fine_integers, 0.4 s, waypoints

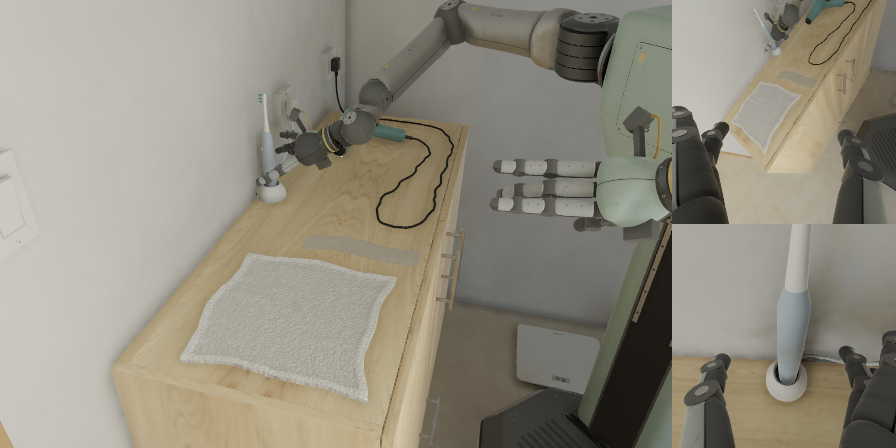R 561 -641 91, 64 -60 -48, -65 -76 8, 126, tips 0 -73 145, 23 102 129, 0 72 147, -23 98 133. L 465 61 305, 16 -81 -56, -87 16 -47, 126, tips 0 74 145, 23 -101 131, 0 -72 147, -23 -101 131. Camera 980 452 655, -40 -75 -53, -88 48 0
56113,-64099,9086,22680,-7771,12989,12610,0,-7328,14529,2303,10241,12891,0,7180,14687,-2303,9831,13293,46487,6097,30467,13652,-20977,12309,12610,0,7362,14528,2303,-10057,13105,0,-7178,14683,-2303,-10057,13105

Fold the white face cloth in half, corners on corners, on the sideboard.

53216,-61508,9258,22729,-7783,12933,9792,0,-5874,14549,2303,10286,12821,0,5433,14696,-2303,10248,12913,47909,2054,29037,8096,-25301,13889,9797,0,5861,14543,2303,-10297,12877,0,-5455,14690,-2303,-10297,12877
